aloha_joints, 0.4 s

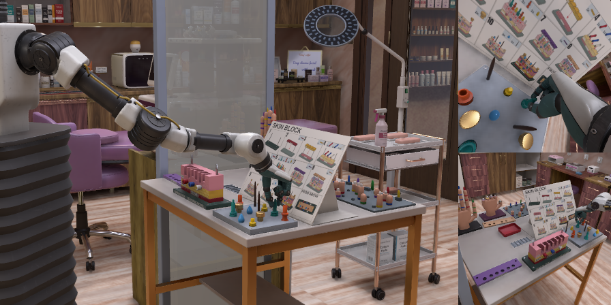R joints 17 47 52 41 -43 8, 426 -681 60, 0 0 -100, 85 -53 0, 1, tips 15 36 125, 16 60 126, 6 44 74, -10 40 66, -22 39 59. Torso joints 438. Base. Camera -1363 -1357 588, 89 41 -19, 42 -91 0
[0.291, 0.827, 0.916, 0.711, -0.755, 0.134, 0.01, 0.015, 0.036, 0.125, 0.016, 0.060, 0.126, 0.006, 0.044, 0.074, -0.010, 0.040, 0.066, -0.022, 0.039, 0.059, 0.438, 0.000, 0.000, 0.000]

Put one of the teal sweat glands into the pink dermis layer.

[0.278, 0.838, 0.943, 0.712, -0.766, 0.152, 0.00, 0.016, 0.044, 0.122, 0.016, 0.053, 0.123, 0.007, 0.044, 0.069, -0.010, 0.040, 0.061, -0.021, 0.039, 0.055, 0.438, 0.000, 0.000, 0.000]
